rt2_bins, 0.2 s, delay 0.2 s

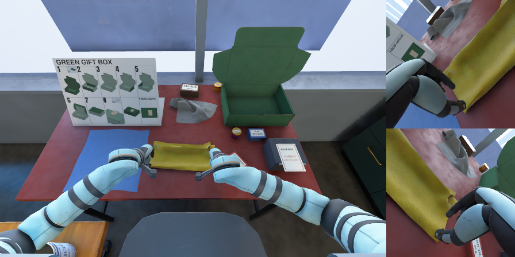R 364 -77 842, 0 0 -100, 100 2 0, 15, tips 13 20 104, 13 58 105, 5 36 62. L 380 166 843, 0 -1 -100, -99 14 0, 14, tips 13 -20 104, 13 -58 105, 6 -36 62. Base. Head 0 52. Camera 86 0 1464, 58 0 -81, 0 -100 0

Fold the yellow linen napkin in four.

0 128 128 120 128 128 125 207 128 128 128 128 128 128 128 128 128 127 128 121 128 128 129 209 128 128 128 128 128 128 128 128 128 128 128 128 128 128
